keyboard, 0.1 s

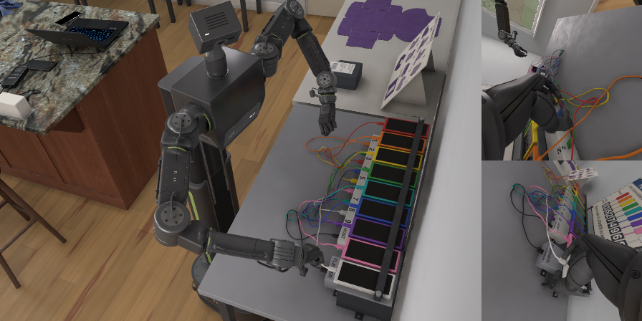R 69 1216 735, 18 97 -14, 62 0 79, 15, tips 14 20 90, 14 58 92, 5 37 62, -8 34 55, -18 33 50. L 207 1256 1349, 31 93 -19, 45 3 89, 13, tips 14 -22 90, 14 -58 92, 6 -37 63, -9 -34 56, -18 -33 50. Base. Camera 1370, -8 71 70, 99 11 0

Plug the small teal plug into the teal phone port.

R> d10 f9 w5 q3 x1 index 0 -1 0
